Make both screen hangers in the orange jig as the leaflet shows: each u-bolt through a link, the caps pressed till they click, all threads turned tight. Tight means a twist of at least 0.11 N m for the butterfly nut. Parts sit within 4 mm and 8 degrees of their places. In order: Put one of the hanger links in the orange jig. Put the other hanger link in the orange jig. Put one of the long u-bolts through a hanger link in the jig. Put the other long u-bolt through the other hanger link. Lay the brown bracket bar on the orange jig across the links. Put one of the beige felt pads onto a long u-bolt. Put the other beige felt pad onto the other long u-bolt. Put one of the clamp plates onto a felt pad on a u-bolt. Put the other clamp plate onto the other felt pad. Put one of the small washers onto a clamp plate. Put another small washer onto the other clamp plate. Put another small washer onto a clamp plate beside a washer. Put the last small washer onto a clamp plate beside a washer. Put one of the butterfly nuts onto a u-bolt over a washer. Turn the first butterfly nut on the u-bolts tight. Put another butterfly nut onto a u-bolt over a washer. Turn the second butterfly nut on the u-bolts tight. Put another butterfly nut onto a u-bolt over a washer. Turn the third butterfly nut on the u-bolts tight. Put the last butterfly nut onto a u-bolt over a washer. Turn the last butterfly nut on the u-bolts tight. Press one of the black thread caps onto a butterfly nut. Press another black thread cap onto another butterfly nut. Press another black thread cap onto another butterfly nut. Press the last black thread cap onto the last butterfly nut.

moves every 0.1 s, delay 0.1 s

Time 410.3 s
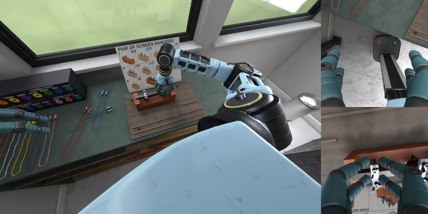C559 R507621353500600500409500459014t518485631i519515631m481515631r481485631e579573328 L415563266500600500580500560112t519566631i519434631m481434631r481566631e388522196 E464558

R509499508500416500500
R508499510500416499500
R505500511500416500500
R502502512500416500500
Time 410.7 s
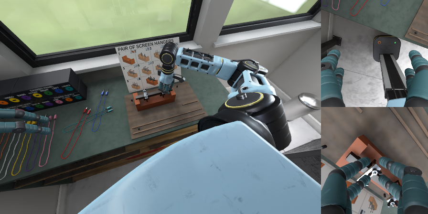C559 R510621356500600500464500407014t518485631i519515631m481515631r481485631e581571328 L415563266500600500580500560112t519566631i519434631m481434631r481566631e388522196 E464558

R499508512500417500500
R497513511500421500500
R497512508501441500500
R498507504501465500500
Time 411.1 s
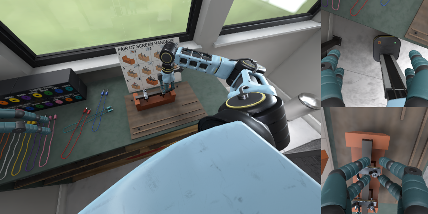C559 R509624360500600499555499416014t518485631i519515631m481515631r481485631e579571329 L415563266500600500580500560112t519566631i519434631m481434631r481566631e389522196 E464558

hold
hold
hold
hold
